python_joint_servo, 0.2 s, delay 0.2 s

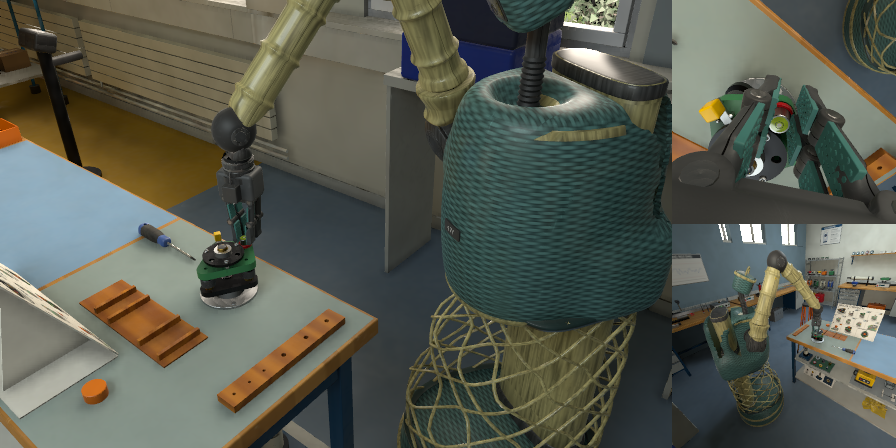R joints 160 -4 6 121 2 -39 137, 611 -150 116, 0 0 -100, -76 65 0, 18. Torso joints 510. Base. Camera 791 950 805, -28 -80 -53, -94 35 -3
arm.servo_j([2.798, -0.061, 0.113, 2.103, 0.032, -0.687, 2.386])
arm.gripper.move(0.018)
torso.move(0.510)
base.move(0.000, 0.000, 0.000)

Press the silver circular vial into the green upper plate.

arm.servo_j([2.781, -0.065, 0.113, 2.105, 0.034, -0.671, 2.384])
arm.gripper.move(0.000)
